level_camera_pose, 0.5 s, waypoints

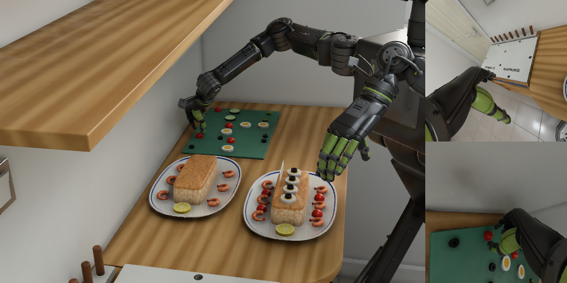R -81 816 1830, 15 98 11, -60 0 80, 21, tips 15 22 124, 15 72 126, 7 44 74, -10 40 66, -21 39 59. L 242 541 1017, 0 100 0, 85 0 53, 96, tips 15 12 123, 21 -106 124, 4 -106 125, -13 -107 122, -28 -104 102. Base. Camera 858, -2 43 90, 100 4 0
R480704707515598511440500580021t500500500i500500500m500500500r500500500l500500500 L561635504500600500585500553096t500500500i500500500m500500500r500500500l500500500 B500500500

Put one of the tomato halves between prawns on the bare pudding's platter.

R480710707515598511440499580021
